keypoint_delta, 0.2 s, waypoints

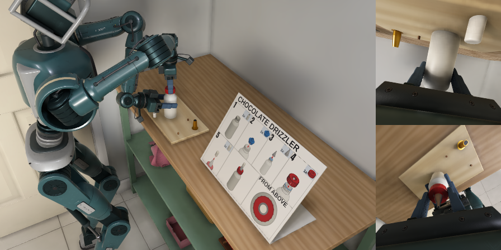R -71 809 1252, 0 100 0, 12 0 -99, 42. L -66 881 1254, 88 30 37, -39 -1 92, 55. Base. Camera 965, 0 63 78, 100 0 0

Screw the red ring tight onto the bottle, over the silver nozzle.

R501501499531500490473500510 L499500499501501496497501505
